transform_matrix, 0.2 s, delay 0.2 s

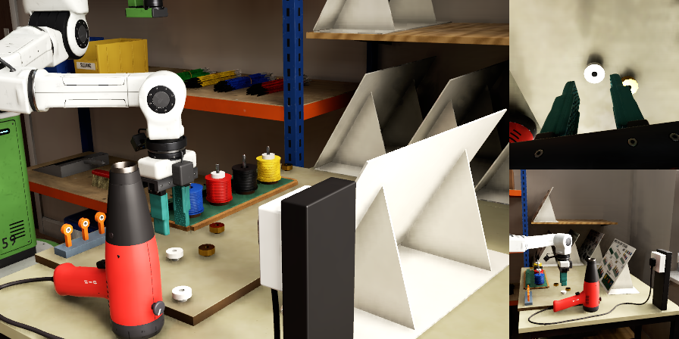R 836 -174 86, 0 0 -100, 1 100 0, 38. Base. Camera 1597 -908 484, -59 76 -28, 79 61 -3
matrix: -1.000 0.009 0.002 0.836 0.009 1.000 0.003 -0.174 -0.002 0.003 -1.000 0.086; gripper: 0.038
base: 0.000 0.000 0.000

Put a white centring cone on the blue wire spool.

matrix: -1.000 0.009 0.002 0.836 0.009 1.000 0.003 -0.173 -0.001 0.003 -1.000 0.056; gripper: 0.043
